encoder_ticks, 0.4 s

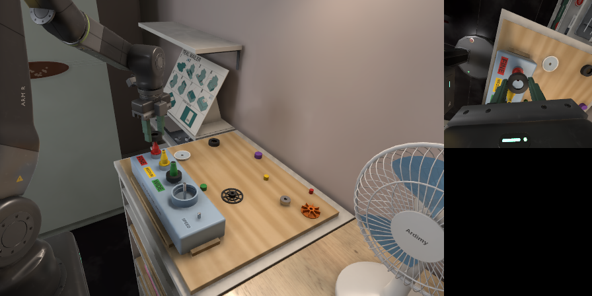R joints -42 30 90 0 60 -72, 449 258 1039, 0 0 -100, 91 41 0, 43. Torso joints 508. Base. Camera 200 -486 1464, 48 71 -52, 85 -53 5
1575,2391,3068,2049,2732,1224,43,508,0,0,2048

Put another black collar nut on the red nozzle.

1575,2432,3095,2049,2663,1224,32,508,0,0,2048
